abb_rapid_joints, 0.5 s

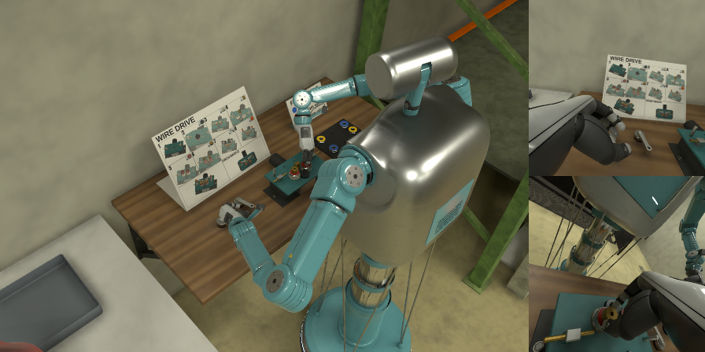R joints 67 14 -88 64 108 -78 -98, 401 -41 117, 0 0 -100, -77 63 0, 11, tips 15 29 125, 15 66 126, 7 44 74. L joints -40 59 7 119 58 -13 52, 350 315 157, 26 -70 -67, -94 -35 0, 22, tips 15 -29 125, 24 -66 126, 6 -65 126. Torso joints 468. Base. Camera -483 970 1461, 50 -46 -73, -67 -74 0
T_ROB_R: MoveAbsJ [66.7,14.5,-88.0,63.8,107.5,-78.0,-98.3], vmax, fine, tool0;
T_ROB_R: g_MoveTo 11.2;
T_ROB_R: Set_thumb [15.1,28.7,124.8];
T_ROB_R: Set_index [15.0,66.3,125.6];
T_ROB_R: Set_middle [6.6,43.5,73.8];
T_ROB_L: MoveAbsJ [-39.7,59.0,6.9,118.5,58.1,-13.3,51.8], vmax, fine, tool0;
T_ROB_L: g_MoveTo 21.8;
T_ROB_L: Set_thumb [14.8,-28.6,124.5];
T_ROB_L: Set_index [24.2,-65.7,125.8];
T_ROB_L: Set_middle [6.1,-65.1,125.5];
Set_torso [468.0];
Set_base [0.0,0.0,0.0];

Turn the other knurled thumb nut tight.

T_ROB_R: MoveAbsJ [65.9,31.8,-93.4,92.7,87.1,-42.0,-35.3], vmax, fine, tool0;
T_ROB_R: g_MoveTo 0.0;
T_ROB_R: Set_thumb [17.1,45.1,120.1];
T_ROB_R: Set_index [17.2,51.5,121.3];
T_ROB_R: Set_middle [6.6,43.7,68.5];
T_ROB_L: MoveAbsJ [-39.6,59.0,6.8,118.4,58.1,-13.2,51.8], vmax, fine, tool0;
T_ROB_L: g_MoveTo 22.2;
T_ROB_L: Set_thumb [14.8,-28.7,124.5];
T_ROB_L: Set_index [24.2,-66.2,125.8];
T_ROB_L: Set_middle [6.1,-64.7,125.6];
Set_base [0.0,-0.1,0.0];
